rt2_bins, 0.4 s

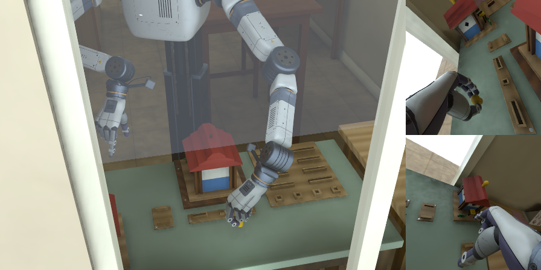R 558 25 200, 0 0 -100, 100 0 0, 66, tips 15 -9 124, 15 100 125, 6 43 74, -10 40 66, -21 39 59. L 620 418 46, 0 0 -100, -71 71 -1, 18, tips 15 -29 124, 24 -62 125, 6 -61 125, -10 -41 59, -21 -40 53. Base. Camera 1617 663 1066, -77 -27 -57, -30 95 -4

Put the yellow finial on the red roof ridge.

0 128 128 128 128 128 128 81 128 128 128 128 128 128 128 128 128 128 128 128 128 128 128 128 128 165 128 128 135 247 128 128 128 128 128 128 128 128 128 128 128 128 128 128 128 128 128 128
